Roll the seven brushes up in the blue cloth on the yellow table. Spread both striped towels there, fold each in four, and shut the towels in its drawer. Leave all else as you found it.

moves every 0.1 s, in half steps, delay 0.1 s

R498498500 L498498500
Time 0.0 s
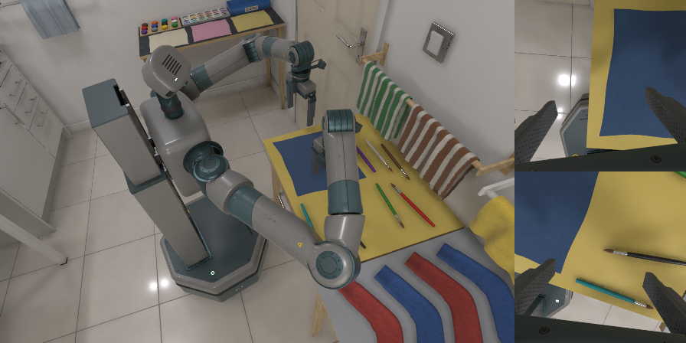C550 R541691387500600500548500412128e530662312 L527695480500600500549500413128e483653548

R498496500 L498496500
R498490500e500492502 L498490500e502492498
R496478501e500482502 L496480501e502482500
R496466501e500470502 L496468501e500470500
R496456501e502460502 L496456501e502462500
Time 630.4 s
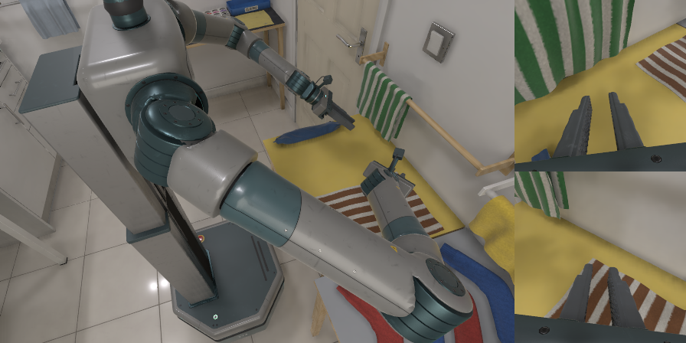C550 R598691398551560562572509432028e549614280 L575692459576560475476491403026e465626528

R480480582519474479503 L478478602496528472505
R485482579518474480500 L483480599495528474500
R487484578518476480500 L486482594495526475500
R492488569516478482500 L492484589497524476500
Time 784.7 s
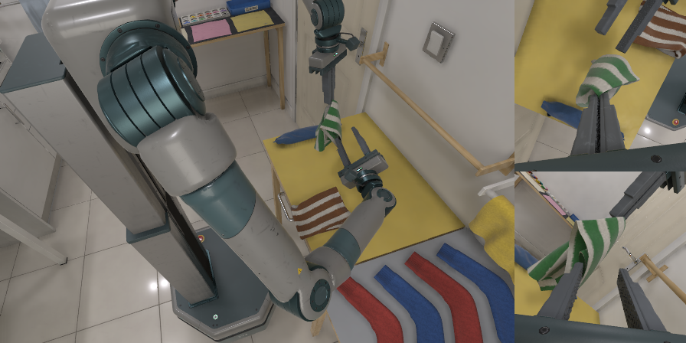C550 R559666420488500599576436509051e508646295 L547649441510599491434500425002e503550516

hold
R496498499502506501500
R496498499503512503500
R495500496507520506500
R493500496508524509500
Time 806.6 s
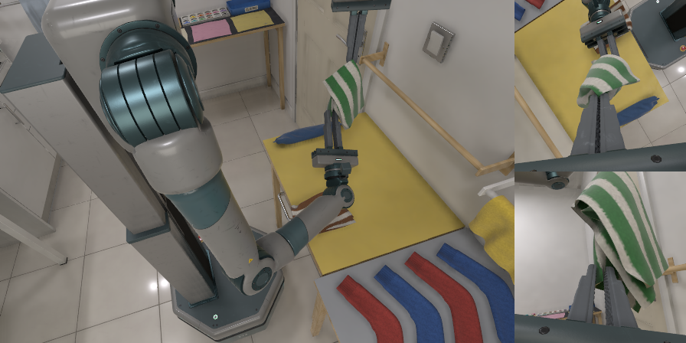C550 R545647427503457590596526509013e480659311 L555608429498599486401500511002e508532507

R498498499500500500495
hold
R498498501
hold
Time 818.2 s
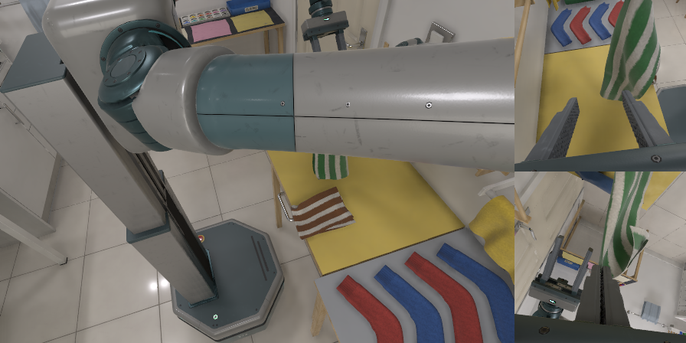C550 R544610414476557578411520459003e557533285 L549628446520573434404500471071e470566539

R500494494493516523500 L437468529477500493506
R499494496494516521500e499504496 L437474521478500496500
R499494496494514519500 L442480512480502496504
R499496496495512515500 L448486499482502497500e446510513
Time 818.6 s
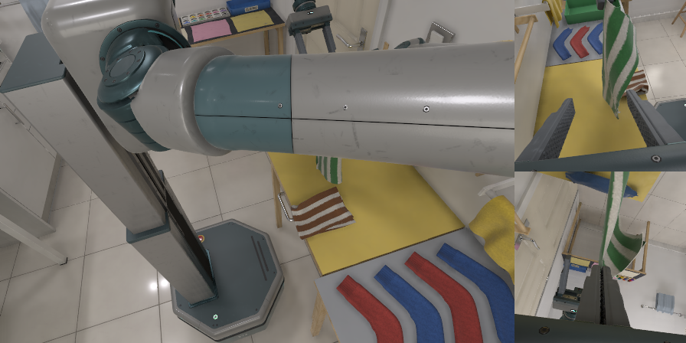C550 R544609413476557579406507466003e557533284 L540624451522564426404500471080e454568545

R499496496497510511500 L459492492487500496500e460506509
R499496498498506508500 L474494490490500497500
hold
R497498497
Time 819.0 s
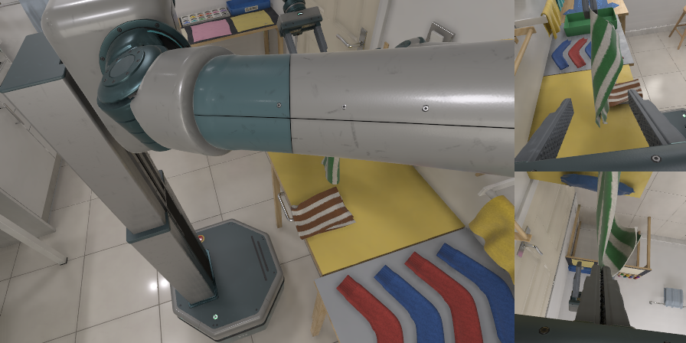C550 R544609413477557579404501471003e556533283 L534623450523558422404500471080e446569547

L497498497
hold
hold
hold
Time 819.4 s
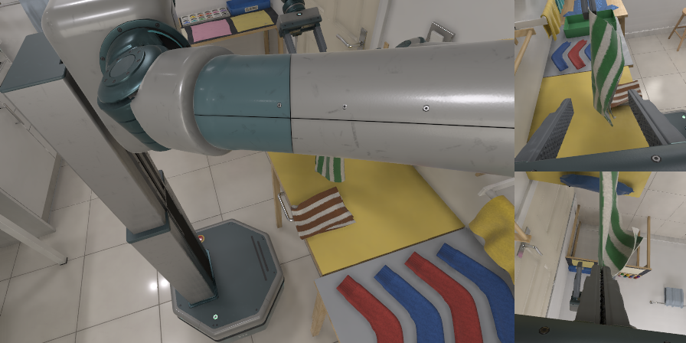C550 R544609413476557579404500471003e556533283 L534623450523557421404500471080e446570547

hold
L497498497
L497498495
hold
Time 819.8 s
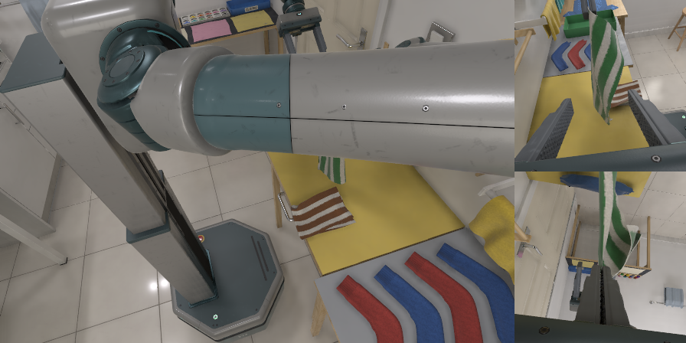C550 R544609413476557579404500471003e556533283 L533623450523557421404500472080e446570547

hold
hold
hold
hold
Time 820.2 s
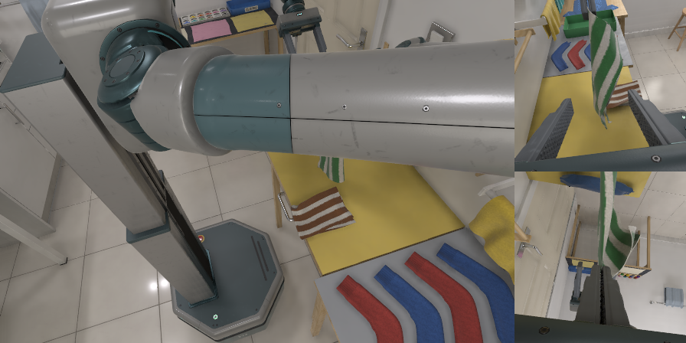C550 R544609413476557579404500471003e556533283 L533623450523557421404500471080e446570547

hold
hold
hold
hold
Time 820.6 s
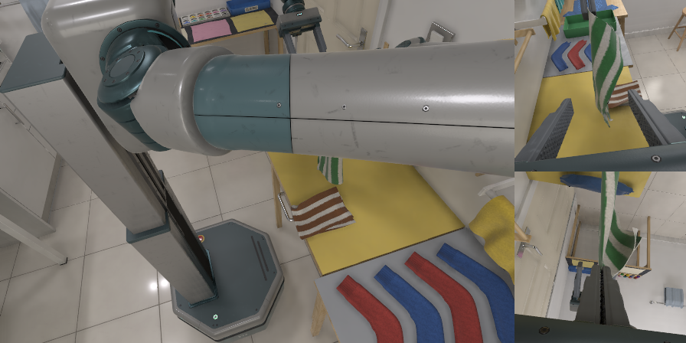C550 R544609413476557579404500471003e556533283 L533623450523557421404500472080e446570547

hold
hold
hold
hold
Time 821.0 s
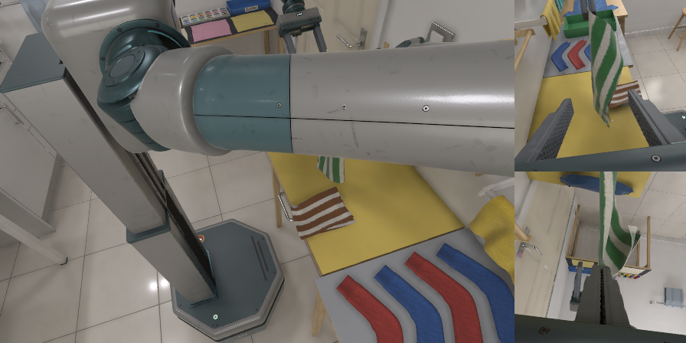C550 R544609413476557579404500471003e556533283 L533623450523557421404500472080e446570547

hold
hold
hold
hold
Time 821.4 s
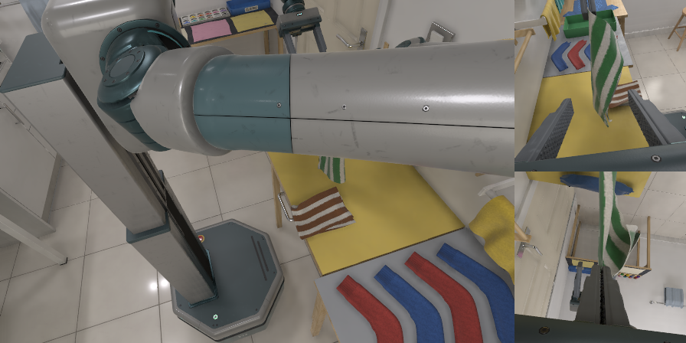C550 R544609413476557579404500471003e556533283 L533623450523557421404500472080e446570547

hold
hold
hold
hold
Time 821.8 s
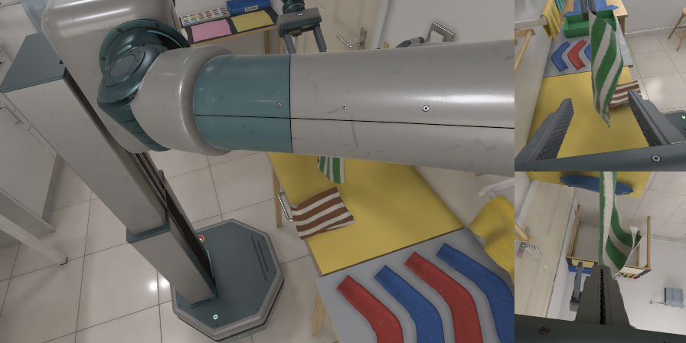C550 R544609413476557579404500471003e556533283 L533623450523557421404500472080e446570547

hold
hold
hold
hold
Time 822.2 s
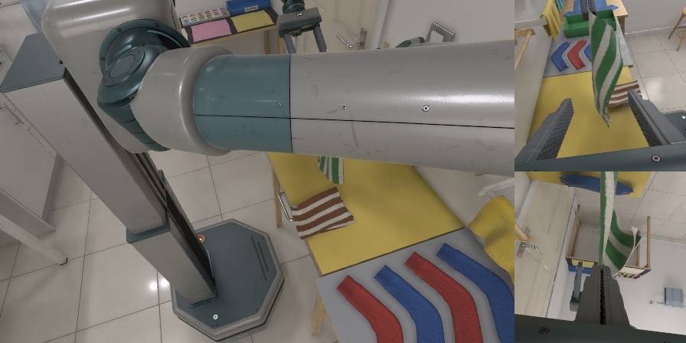C550 R544609413476557579404500471003e556533283 L533623450523557421404500472080e446570547

hold
hold
hold
hold
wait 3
